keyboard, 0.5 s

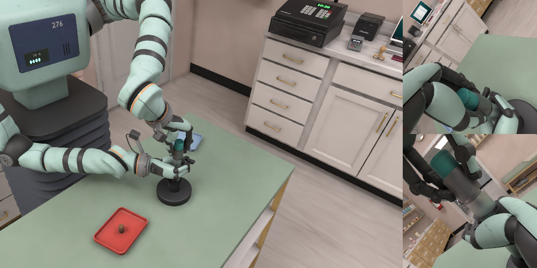R 31 561 615, 83 0 55, 55 1 -83, 0, tips 17 51 94, 18 33 58, 4 32 56. L -7 500 583, 0 100 0, -79 0 -61, 20, tips 12 -20 105, 20 -54 106, 5 -53 105. Base. Camera 664, 6 61 79, 99 -10 0

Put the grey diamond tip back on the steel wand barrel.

L> e22 x15
